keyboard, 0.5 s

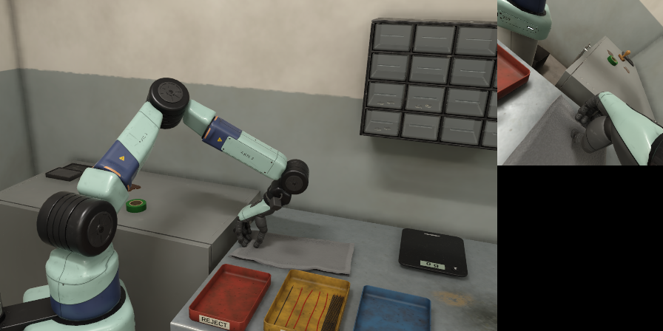R 20 645 1144, 1 100 0, -96 1 28, 18, tips 16 32 123, 21 64 125, 4 65 124, -12 61 122, -28 63 109. Camera 624, 1 34 94, 100 -2 0

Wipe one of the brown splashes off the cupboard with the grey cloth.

> f2 s1 x18 thumb 3 28 -15 index -1 -18 -7 middle 0 -10 -3 ring 0 -2 0 little 0 -3 0
